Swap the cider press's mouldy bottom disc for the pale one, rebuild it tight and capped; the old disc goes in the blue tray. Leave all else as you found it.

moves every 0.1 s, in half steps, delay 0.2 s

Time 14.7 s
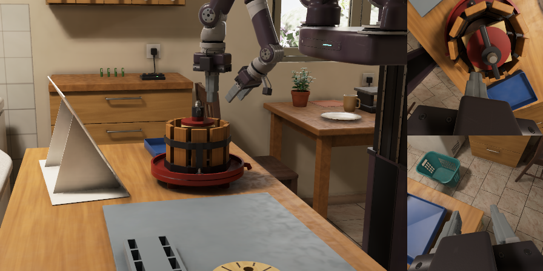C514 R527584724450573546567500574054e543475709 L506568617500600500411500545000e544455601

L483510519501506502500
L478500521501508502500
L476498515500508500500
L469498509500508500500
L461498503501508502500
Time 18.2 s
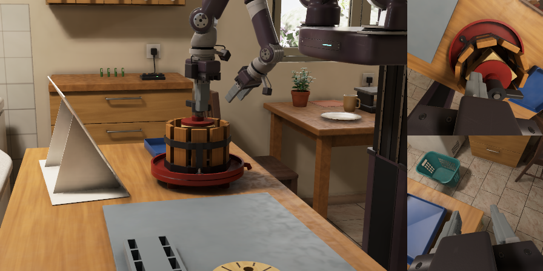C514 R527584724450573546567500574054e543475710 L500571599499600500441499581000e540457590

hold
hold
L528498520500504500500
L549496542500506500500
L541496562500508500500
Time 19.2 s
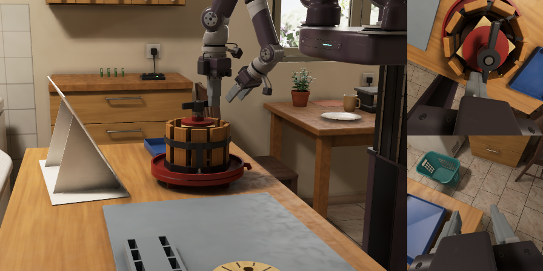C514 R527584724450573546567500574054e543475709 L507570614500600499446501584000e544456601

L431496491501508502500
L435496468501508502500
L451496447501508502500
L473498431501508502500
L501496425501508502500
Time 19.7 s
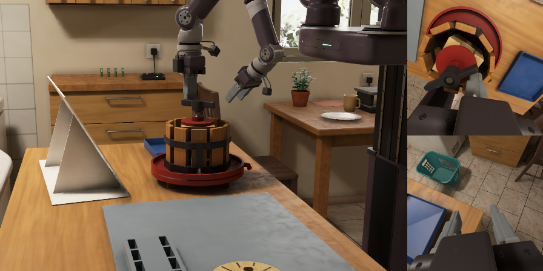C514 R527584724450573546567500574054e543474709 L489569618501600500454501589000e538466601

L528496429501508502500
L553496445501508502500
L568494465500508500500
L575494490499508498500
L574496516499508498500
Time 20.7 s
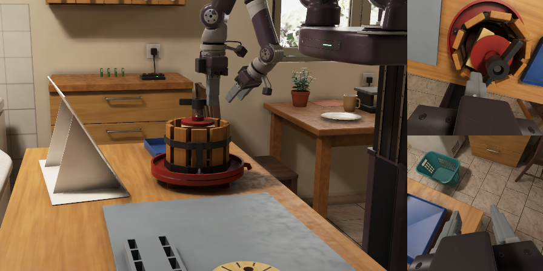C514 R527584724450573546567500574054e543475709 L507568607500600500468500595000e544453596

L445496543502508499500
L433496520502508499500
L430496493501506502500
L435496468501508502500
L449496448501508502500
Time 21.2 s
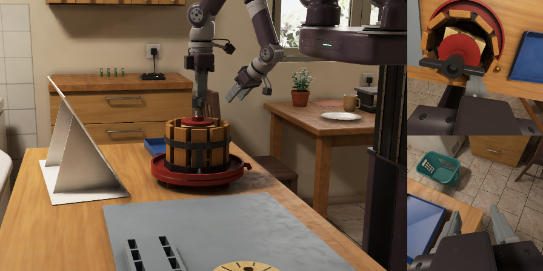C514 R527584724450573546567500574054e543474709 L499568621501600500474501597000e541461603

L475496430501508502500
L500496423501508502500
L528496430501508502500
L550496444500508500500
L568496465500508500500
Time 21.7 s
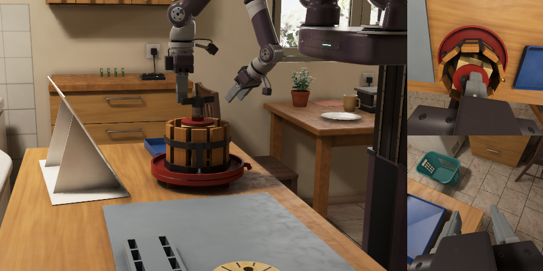C514 R527584724450573546567500574054e543474709 L486567607500600500482500598000e537464594

L577496489497508499500
L574496516497508499500
Re501500502 L563496539499508498500e517472530
L542496559499508498500
L519496570500506500500
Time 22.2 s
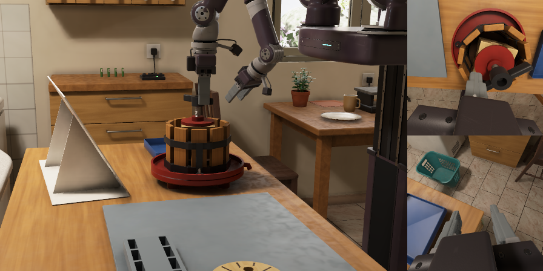C514 R527584724450573546567500574054e543475710 L502567601499600500489500599000e543453591

L491496569502504499500
L467496563
L445496543
L433498522
L431498491
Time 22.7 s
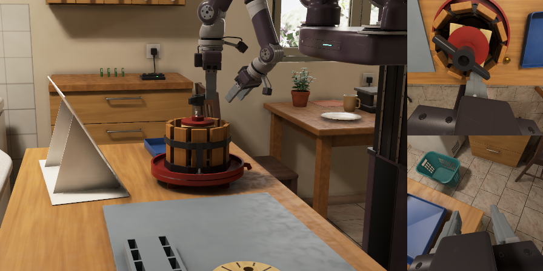C514 R527584724450573546567500574054e543475709 L504566618500600500494500600000e544454602

L437496467
L455496459501500502500
L477494459
L496476478
L511458496501500502540
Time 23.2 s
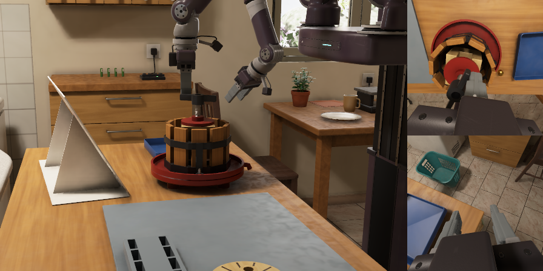C514 R527584724450573546567500574054e543474709 L487565616501600500494500600000e538464599

L530458496498500501540
L545468488498500501540
L547480483500500500519
L540488481
L525494487
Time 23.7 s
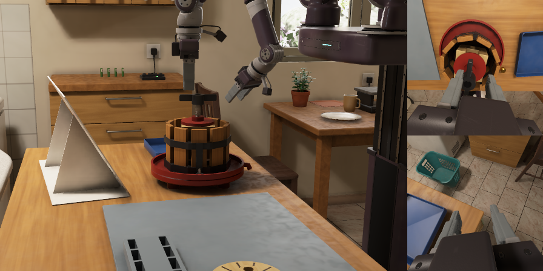C514 R527584724450573546567500574054e543475710 L491558613499600500494500600042e542454597

hold
hold
hold
L502522499500496500500
L502546499500494500500
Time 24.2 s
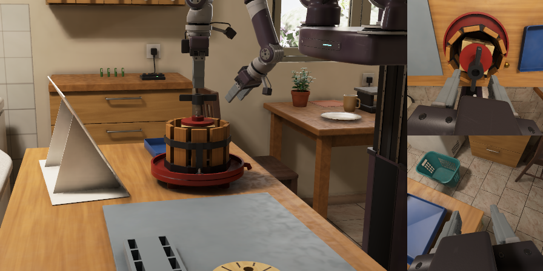C514 R527584724450573546567500574054e543475709 L496556610500600500494500600052e544450596

L504552499500496500500
L502542499
L502524499
L504506499500500500460
L504498499500500500460
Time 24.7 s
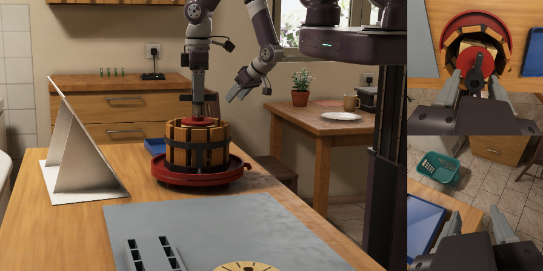C514 R527584724450573546567500574054e543474709 L496566611500600500491500600052e541457597

L504498499501500502460
L502498499501500502490
L502498499500494500490
L502498499500460500490
L502496499500422500500
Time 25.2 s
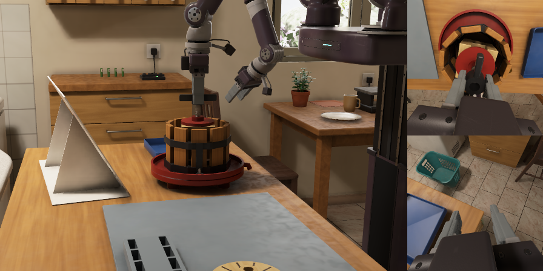C514 R527584724450573546567500574054e543475709 L496567611500600500491500600034e540458597

L502496499500406500500
L502496499500404500500
L502496499500404500500
L502496499500404500500
L502496499500404500500
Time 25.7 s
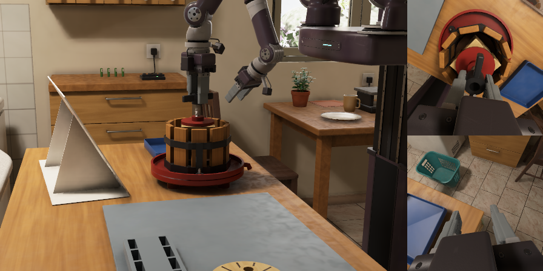C514 R527584724450573546567500574054e543475709 L496567611500600500432500573034e540458597

L502496499500404500500
L502496499500404500500
L502496499500404500500
L502496499500404500500
L502494499499404503500
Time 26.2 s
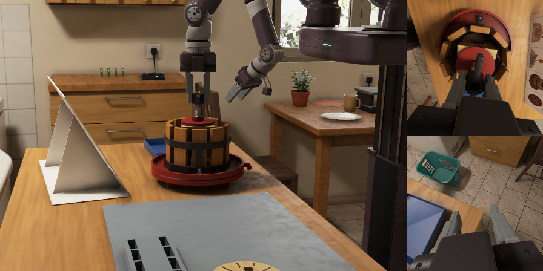C514 R527584724450573546567500574054e543475709 L496567611500600500400500491034e541458597

L502494499499404503500
L502492499500412500500
L504474499500446500500
L508456504500484500500
L522464520500510500500
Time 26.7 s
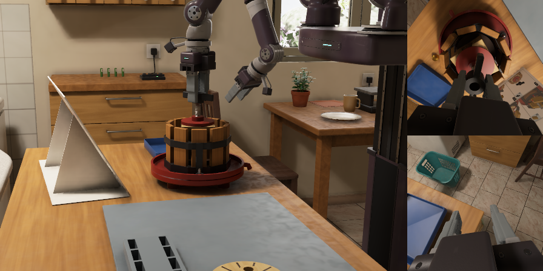C514 R527584724450573546567500574054e543475709 L496566611500600500438500422034e541457597

L537484538500524500500
L554506555500538500500
L563522569500546500500
L564542573502550499500
L562556567502550499500
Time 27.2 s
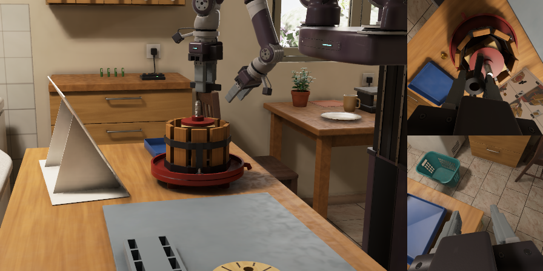C514 R527584724450573546567500574054e543475709 L503561618500600500437500422034e546451601

L555568559502548499500
L549576553502546499500
L541584543502542499500
L536592534502540499500
L530598530503538501500
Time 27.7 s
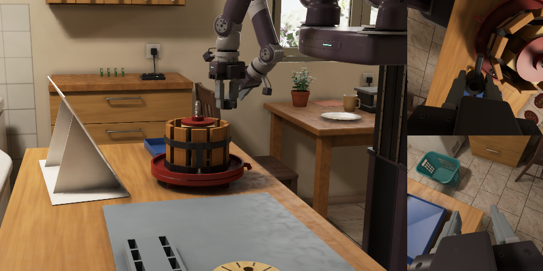C514 R527584724450573546567500574054e543474709 L517575635500600499411500454034e549461615

L527602527503536501500
L526602525501536502500
L523598522501532502500
L515582514503522501500
L508564504
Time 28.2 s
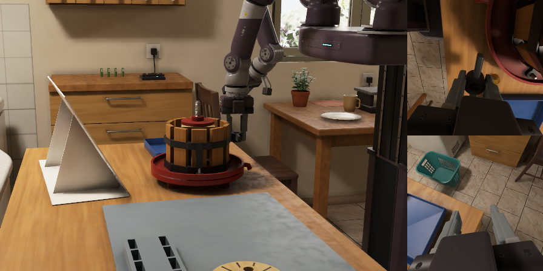C514 R527584724450573546567500574054e543474709 L525601644501600499401501488034e549484625

L504546499
L501530497
L502514499
L502502499
hold
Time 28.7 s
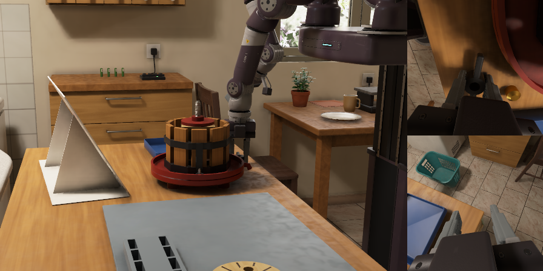C514 R527584724450573546567500574054e543474709 L528621646500600500400500502034e550501626

hold
L502500499500500500518
hold
hold
hold
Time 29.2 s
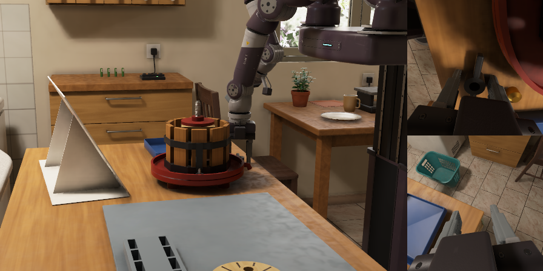C514 R527584724450573546567500574054e543475709 L528622647500600500400500501052e550501626

L501484497
L501460497
L497436492500510500500
L492418484500526500500
L483408476500542500500
L476406468497554499500
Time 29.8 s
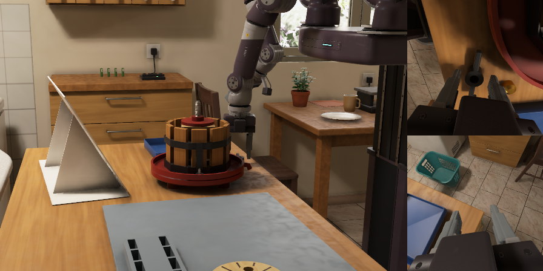C514 R527584724450573546567500574054e543475709 L527614646500600500400500504052e550494626

L472408463497562499500
L471408460499564498500
L468412458499564498500
L465416455497562499500
L460424448498560501500
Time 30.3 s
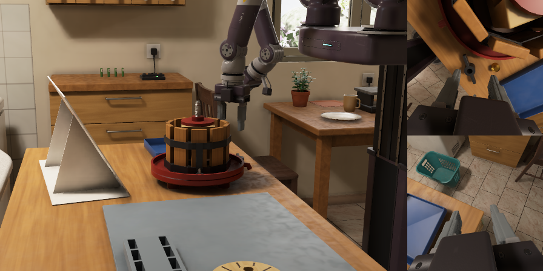C514 R527584724450573546567500574054e543475709 L521592639500600501411499546052e548471618

L456430442498558501500
L452438437497558499500
L446442432497558499500
L447448434499554498500
L451454439499548498500
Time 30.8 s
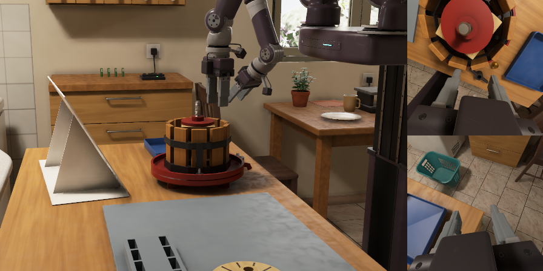C514 R527584724450573546567500574054e543475709 L510571626499600501450499587052e546457606

L463474451498538501500
L478504469498524501500
L490526484498512501500
L497538492
L501530497
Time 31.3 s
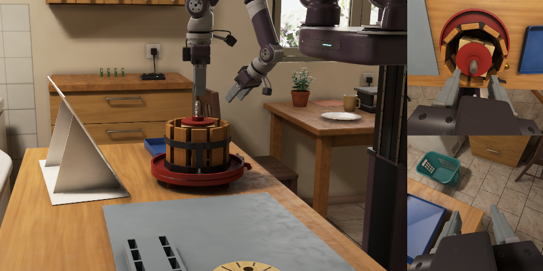C514 R527584724450573546567500574054e543475709 L497561612500600500491500600052e543455596

L504514499
hold
hold
hold
L501522497
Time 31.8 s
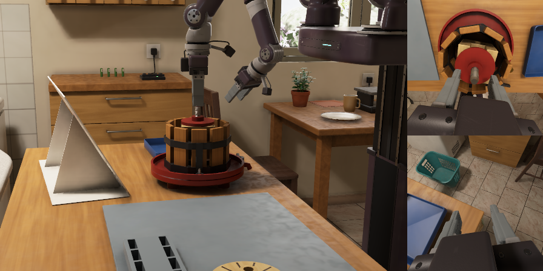C514 R527584724450573546567500574054e543475709 L496568611500600500494500600052e541459597

L501546497
L502550499
L504540499
L504524499
hold
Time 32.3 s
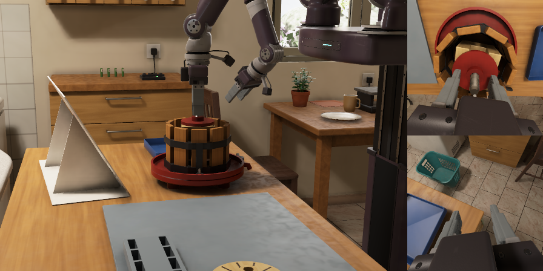C514 R527584724450573546567500574054e543475709 L496575611501600500494500600052e538465597

hold
hold
hold
L501498497500502500460
L501498497500502500460
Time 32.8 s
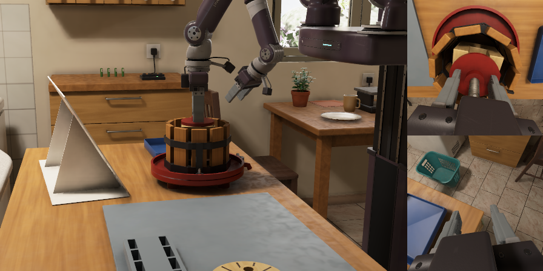C514 R527584724450573546567500574054e543475709 L496579611500600500494500600052e538468598

L504498499500500500460
L504498499501498502490
L504482499500500500490
L504456499500500500490
L502424499
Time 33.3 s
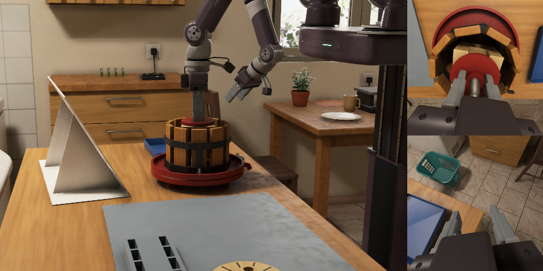C514 R527584724450573546567500574054e543475709 L496579611500600500495500600034e538467598

L502398499
L504398492
L507418483
L512454464
L517492441500502500500
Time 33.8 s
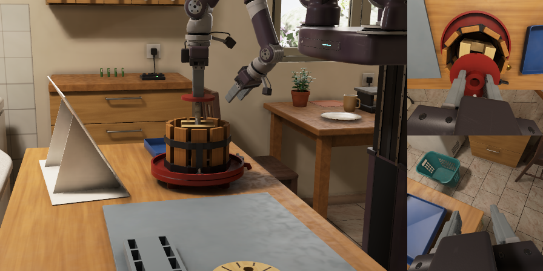C514 R527584724450573546567500574054e543475710 L496560610500600500495500600034e543453596

L523524422
L528542411
L532550410500500500500
L532556412
L529560415
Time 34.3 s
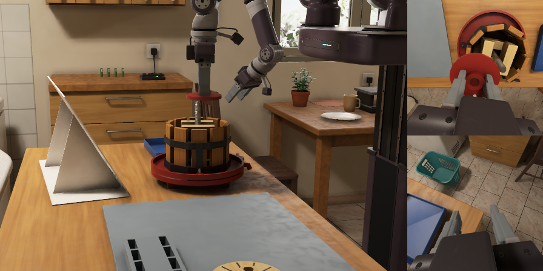C514 R527584724450573546567500574054e543475709 L501561594500600500495500600034e545449586

L527564416
L529566415
L529566415
L527566416
L526568418
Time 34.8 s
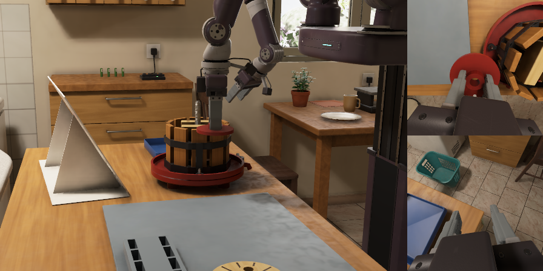C514 R527584724450573546567500574054e543475710 L508579571500600500496500600034e540459572

L526568418
L528566418
L527566420500498500500
L525564427
L518560445e499560456
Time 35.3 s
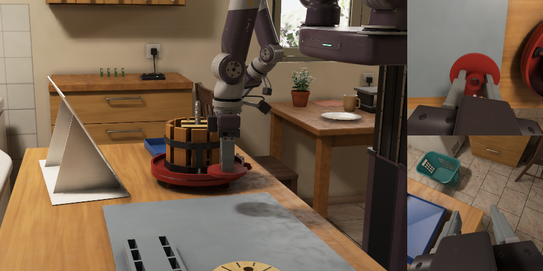C514 R527584724450573546567500574054e543474710 L514598548500600500495500600034e538475555

L510556469e490556472
L505548490
L502534499
L500518500
hold
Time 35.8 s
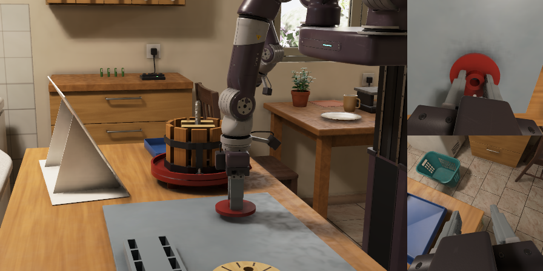C514 R527584723450573546567500574054e543475710 L518615536501600501495499600034e538491545

hold
hold
L503502501500500500518
hold
hold
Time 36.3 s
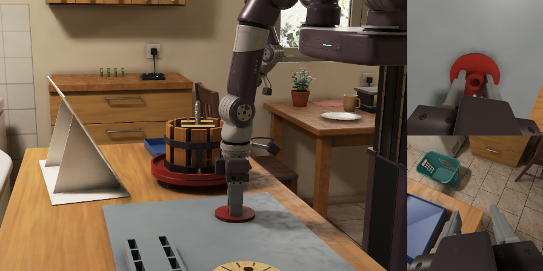C514 R527584724450573546567500574054e543475710 L518617536500600500495500600034e538494545

hold
L502494499
L501474502
L500452506
L496440525
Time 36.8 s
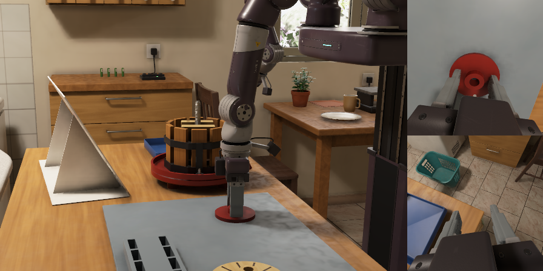C514 R527584724450573546567500574054e543475710 L518617537500600500495500600052e538494545

L492438548
L488438566500498500500
L485436576500498500483
L484434580
L484434580
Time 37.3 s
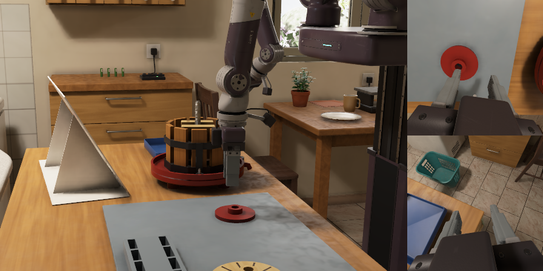C514 R527584724450573546567500574054e543475710 L515601548500600499494501600052e537479552

L484436580
L484436580
L485442582
L484448585
L480460588
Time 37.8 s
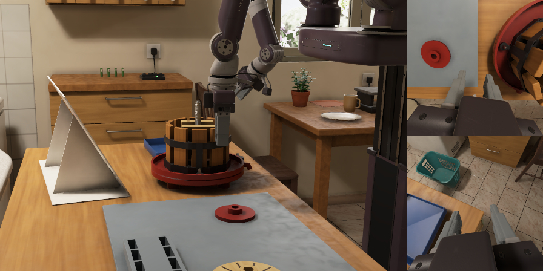C514 R527584724450573546567500574054e543475709 L511583570500600499494501600035e537463570

L480470592
L480478592
L483484589
L487490571502502499500
L490494550
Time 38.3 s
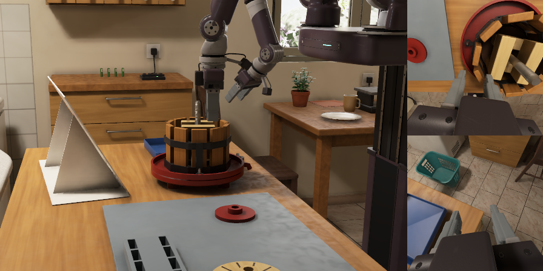C514 R527584724450573546567500574054e543475709 L505575594500600499494501600035e540457587

L496496525
L500498506
hold
hold
L504516499
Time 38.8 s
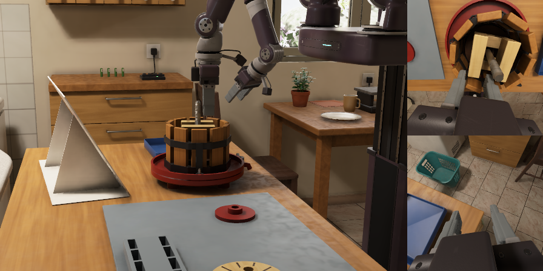C514 R527584724450573546567500574054e543474709 L503574603500600500495500600035e540458594

L503532501501498502500
L503542501
L504542499
L503536497
L503526497
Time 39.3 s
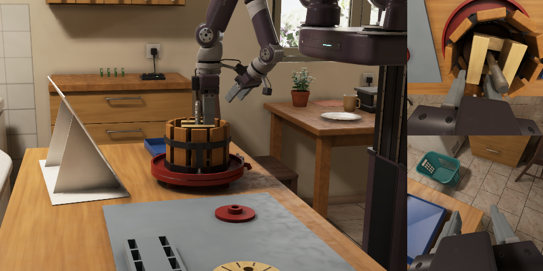C514 R527584724450573546567500574054e543474709 L503581604500600500494500600035e538463594

L502514499
hold
hold
L504498499500500500465
hold
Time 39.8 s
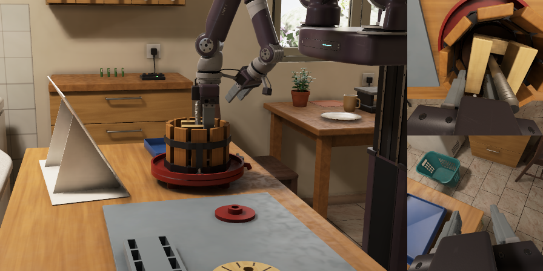C514 R527584724450573546567500574054e543474709 L503586604500600500494500600035e537468595

hold
L501498497
L501494497
L501470497
L503444497
L506426494500504500500
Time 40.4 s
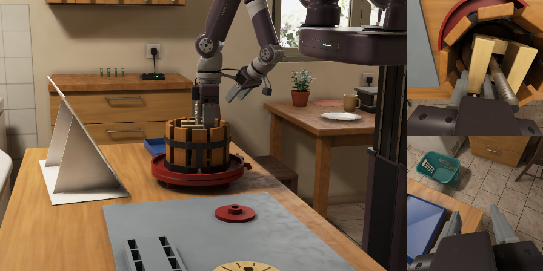C514 R527584724450573546567500574054e543475709 L503586604500600500494500600025e537468594

L512424487500508500500
L523446470499516498500
L533474454499526498500
L537492444500532500500
L542500440500534500500
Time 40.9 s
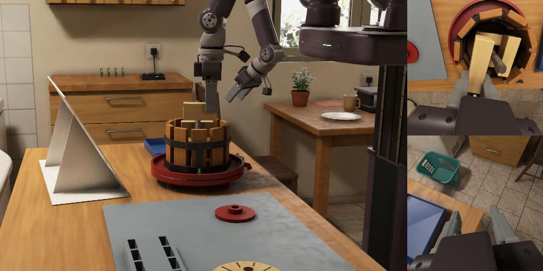C514 R527584724450573546567500574054e543475709 L506570600499600500501500600025e542454591

L544502440499534498500
L544502440499534498500
L543504442498534501500
L541508443498532501500
L538516446500532500500
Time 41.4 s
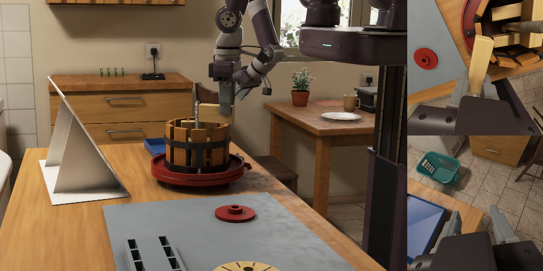C514 R527584724450573546567500574054e543475709 L516570585500600501531499595025e545449582

L536526451500534500500
L533538456498534501500
L530544459498534501500
L529550462500536500500
L525554463500536500500
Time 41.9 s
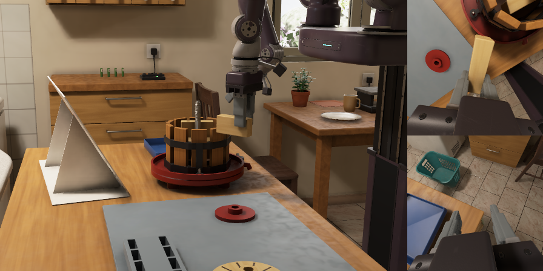C514 R527584724450573546567500574054e543475709 L525576571500600500560500580025e544452572

L528554465498534501500
L528554465499534503500
L526554465501536502500
L524554466500534500500
L524554466500532500500
